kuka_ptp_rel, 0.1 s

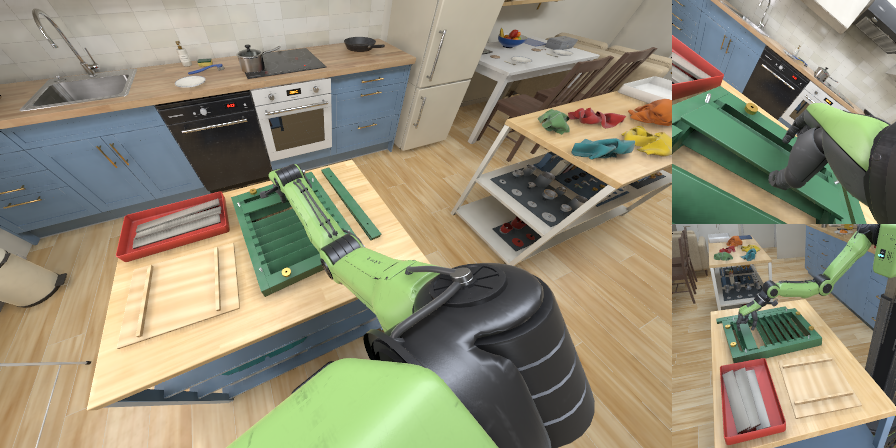R joints 39 5 62 -54 6, 731 -220 74, 19 -2 -98, 97 -13 19, 32, tips 15 14 124, 15 79 125, 6 44 74, -10 41 65. Torso joints 766. Base. Head -35 52. Camera 112 -44 664, 51 -35 -79, -57 -82 0

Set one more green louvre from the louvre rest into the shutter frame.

PTP_REL {A1 2.64, A2 -0.02, A3 -2.07, A4 -3.83, A5 -0.13}
GRIP(31.9)
